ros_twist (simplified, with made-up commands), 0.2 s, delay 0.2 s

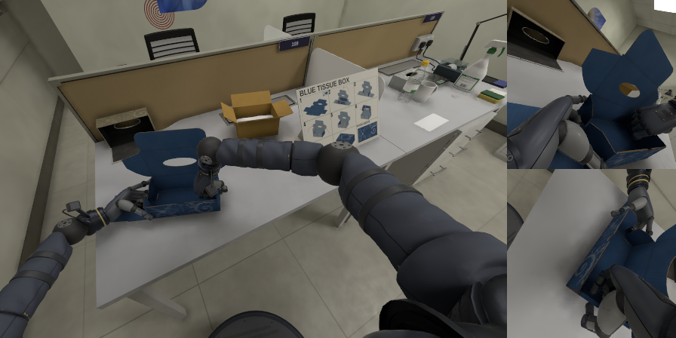R 549 18 26, 10 -44 -89, 13 90 -42, 8, tips 17 28 107, 18 58 108, 6 44 74, -10 40 66, -21 39 59. L 568 228 36, -5 -95 -30, -100 6 -2, 90, tips 14 21 119, 23 -125 114, 6 -43 74, -9 -40 66, -20 -39 58. Base. Head -12 48. Camera 125 -18 607, 66 -14 -74, -21 -98 0

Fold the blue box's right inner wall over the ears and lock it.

right_twist: {linear: {x: -0.001, y: 0.001, z: 0.002}, angular: {x: 0.00, y: 0.00, z: 0.00}}
right_gripper: {position: 0.000}
right_thumb: {thumb_x: 0.007, thumb_y: 0.030, thumb_z: -0.016}
right_index: {index_x: 0.002, index_y: -0.018, index_z: -0.007}
right_middle: {middle_x: 0.000, middle_y: 0.000, middle_z: -0.008}
right_ring: {ring_x: 0.000, ring_y: 0.000, ring_z: -0.007}
right_little: {little_x: 0.005, little_y: 0.000, little_z: -0.007}
left_twist: {linear: {x: 0.000, y: 0.000, z: 0.000}, angular: {x: 0.00, y: 0.00, z: 0.00}}
left_gripper: {position: 0.088}
left_thumb: {thumb_x: 0.000, thumb_y: 0.000, thumb_z: 0.000}
left_index: {index_x: 0.000, index_y: 0.000, index_z: 0.000}
left_middle: {middle_x: 0.000, middle_y: 0.000, middle_z: 0.000}
left_ring: {ring_x: 0.000, ring_y: 0.000, ring_z: 0.000}
left_little: {little_x: 0.000, little_y: 0.000, little_z: 0.000}
cmd_vel: {linear: {x: 0.000, y: 0.000}, angular: {z: 0.00}}
head: {pan: 0.00, tilt: 0.00}
